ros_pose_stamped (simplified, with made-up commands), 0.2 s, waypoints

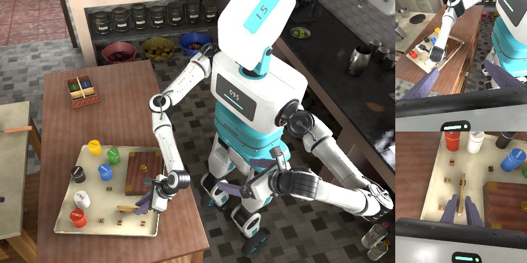R 578 -13 34, 46 -39 -80, -65 -76 0, 24. L 340 235 337, 3 -76 -65, -100 -3 0, 128. Base. Camera 819 601 1164, -44 -52 -74, -79 62 3
right_pose: {position: {x: 0.5785, y: -0.0125, z: 0.0336}, orientation: {x: 0.889, y: -0.327, z: 0.300, w: 0.111}}
right_gripper: {position: 0.0239}
left_pose: {position: {x: 0.3399, y: 0.2345, z: 0.3368}, orientation: {x: 0.653, y: -0.632, z: 0.300, w: 0.290}}
left_gripper: {position: 0.1280}
base: {forward: 0.0000, left: 0.0000, turn_left: 0.000}

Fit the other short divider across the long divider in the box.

right_pose: {position: {x: 0.5784, y: -0.0125, z: 0.0336}, orientation: {x: 0.890, y: -0.327, z: 0.299, w: 0.111}}
right_gripper: {position: 0.0000}
left_pose: {position: {x: 0.3399, y: 0.2344, z: 0.3368}, orientation: {x: 0.653, y: -0.632, z: 0.300, w: 0.290}}
